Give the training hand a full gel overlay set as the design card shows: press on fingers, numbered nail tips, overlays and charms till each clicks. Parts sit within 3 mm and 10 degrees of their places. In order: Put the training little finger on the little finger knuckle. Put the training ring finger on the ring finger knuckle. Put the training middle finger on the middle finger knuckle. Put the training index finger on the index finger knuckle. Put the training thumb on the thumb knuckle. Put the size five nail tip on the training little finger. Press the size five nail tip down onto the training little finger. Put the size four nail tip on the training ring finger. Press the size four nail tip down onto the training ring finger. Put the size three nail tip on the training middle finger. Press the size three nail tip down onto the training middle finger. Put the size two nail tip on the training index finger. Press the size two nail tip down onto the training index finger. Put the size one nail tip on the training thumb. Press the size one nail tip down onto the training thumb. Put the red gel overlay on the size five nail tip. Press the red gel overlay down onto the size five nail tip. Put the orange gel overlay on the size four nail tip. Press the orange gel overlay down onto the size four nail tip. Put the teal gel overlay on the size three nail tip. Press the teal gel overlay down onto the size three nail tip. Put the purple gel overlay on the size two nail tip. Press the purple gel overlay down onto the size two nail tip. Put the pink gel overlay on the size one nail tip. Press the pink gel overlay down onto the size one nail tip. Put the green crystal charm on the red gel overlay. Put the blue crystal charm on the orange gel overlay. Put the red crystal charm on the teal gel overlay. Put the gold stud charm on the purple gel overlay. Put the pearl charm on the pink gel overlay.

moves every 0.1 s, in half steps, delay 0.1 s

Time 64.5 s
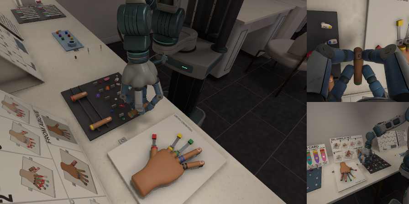C545 R503603346512598483492484402025t500479655i522500656m500523656r478500656e514501414

R609508438
R598512443497498501500
R589514449497498501500
R573516460498498499500
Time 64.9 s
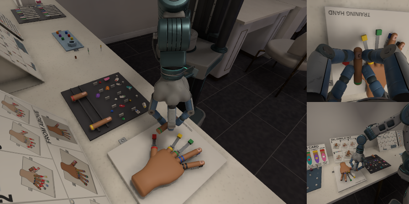C545 R525605333512598483493484402025t500479655i522500656m500523656r478500656e524502404

R558520467
R536522478
R519522489500498500500
R505514496
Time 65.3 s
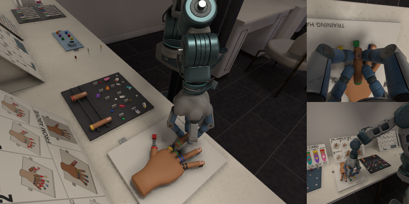C545 R538609326512598483494483402025t500479655i522500656m500523656r478500656e530505396

hold
R499500502
hold
hold
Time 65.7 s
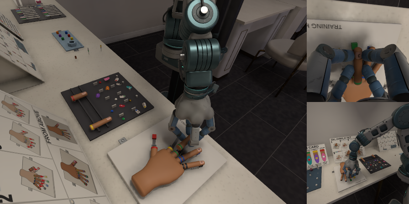C545 R538611325512598483495484401025t500479655i522500656m500523656r478500656e530506395

R499510502493500496500t500512494i477500487m500475486r524500486
R499520502491500492500t500518491i469500481m500468480r532500480
R497524501493500493500i469500480m500468479r532500480
R497524501
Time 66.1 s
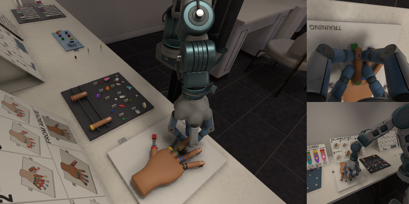C545 R539613325515597480494480402023t500479655i521500656m500522656r478500656e529506395

R500520500r531500480
R500514500
R500508500
hold
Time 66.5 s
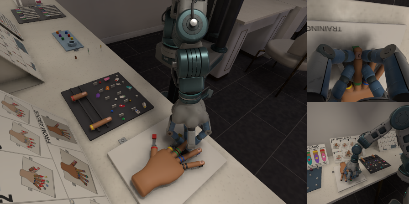C545 R538617325516596478494479402023t500480655i521500656m500522656r478500656e528507393

hold
hold
R502506501502500497500
R499512502507500493500
R499518502509500489500
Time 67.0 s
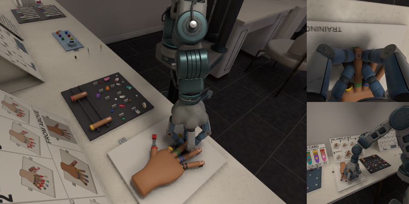C545 R538618325517596479494479402023t500480655i521500656m500522656r479500656e528507392

R499522502509500489500
R499522502
R501522503508502496500t500519489m500469481
R501522503507502497500
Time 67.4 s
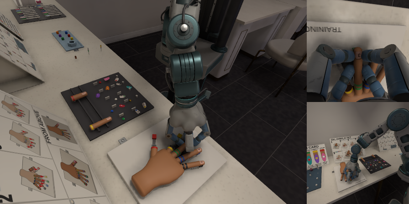C545 R538618325522596482493483402023t500480655i521500656m500522655r479500655e525509390

hold
hold
R501510503t500510495i483500491m500483492r516500492
R501496503t500500501i501500500m500499500r500500501
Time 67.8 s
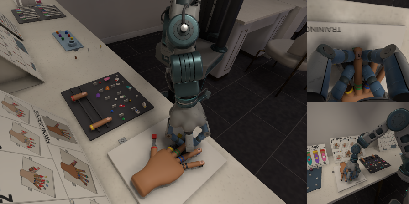C545 R538618325522596482493484402023t500480655i521500656m500522655r479500655e525509390

R501478503t500498500i502500500m500502500r498500500
R494458506t500498500i502500500m500502500
R467442509500502500500t500499499r500500499
R433444518501502503500t500497500i504500500r499500500
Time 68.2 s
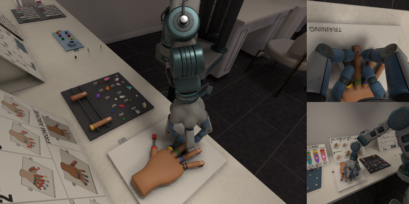C545 R538612326523596484493486401027t500478655i523500656m500524655r477500655e525508392

R400458524499502504500t500496501i504500501m500503501r497500502
R382470529499504504500t500496502i504500501m500503502r496500502
R372480533498504506500t500497502i503500501m500504502r496500502
R371488534500504507500t500498501r497500501
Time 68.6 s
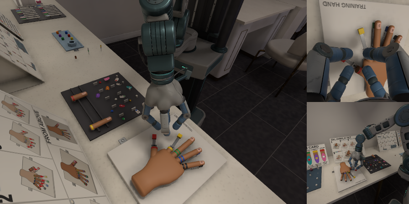C545 R516604331519597483491485402034t500473657i527500657m500526657r474500656e518505401

R370494536500504507500
R371500534500504507500t500499500
R378506532498504506500i501500500
R389510529498504506500r499500500
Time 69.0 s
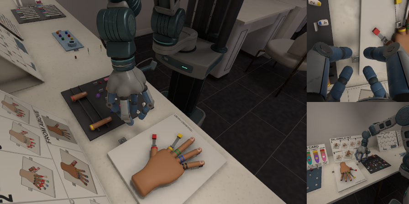C545 R489603338514597482489483402037t500472657i528500657m500528657r472500657e507505407

R407514524498504506500
R427518519
R452520511501502503500
R470522509501502503500
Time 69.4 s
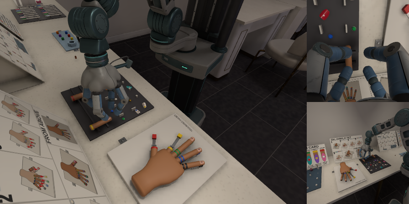C545 R471606343511598481488482402038t500472657i529500657m500528657r471500657e498507408

R488512504
R496504502
hold
hold
R500516500
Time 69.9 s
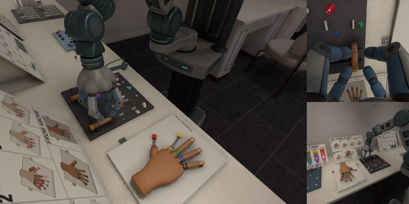C545 R468609344510598481487482402038t500472657i529500657m500528657r471500657e495508408

R500534500
R502542501
R502538501
R500528500
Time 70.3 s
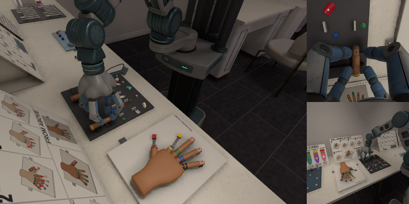C545 R468614344510598481487482402038t500471657i529500657m500528657r471500657e494510406

R500520500
hold
hold
R500500500500498500500
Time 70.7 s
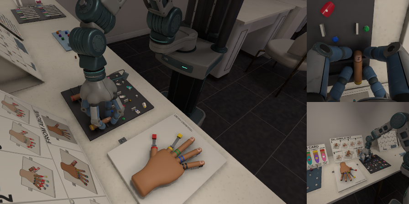C545 R468619344510598481487482402038t500471657i529500657m500528657r471500657e493511404

hold
hold
Rt500511500i489500500m500489500r511500500
hold
